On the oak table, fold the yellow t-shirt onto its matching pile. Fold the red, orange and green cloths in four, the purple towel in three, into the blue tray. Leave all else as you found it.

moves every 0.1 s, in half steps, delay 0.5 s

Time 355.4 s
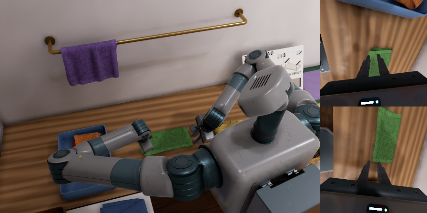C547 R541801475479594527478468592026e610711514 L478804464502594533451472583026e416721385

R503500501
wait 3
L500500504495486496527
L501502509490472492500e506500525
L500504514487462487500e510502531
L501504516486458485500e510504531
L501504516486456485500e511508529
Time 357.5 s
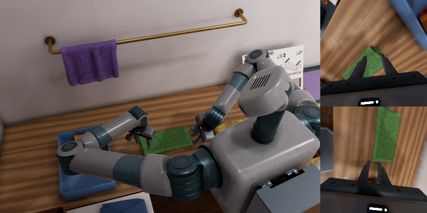C547 R541801475479594527478469592026e610710514 L477807471506599515407501536053e420724396

L502520518488454496500e521516529
L503534519488460496500e524520530
L502546518491466496500e525524529
L503540512
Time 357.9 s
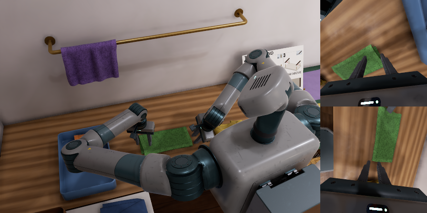C547 R541801475479594527478469592026e610710514 L477810474507599509401506510053e423727400

L502524506497488499500
hold
hold
hold
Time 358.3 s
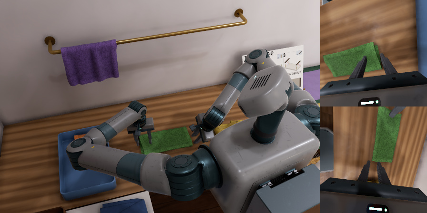C547 R541801475479594527478469592026e610710514 L477814478508600503401509485053e426730404

hold
L503502501
L502506499
L502510499
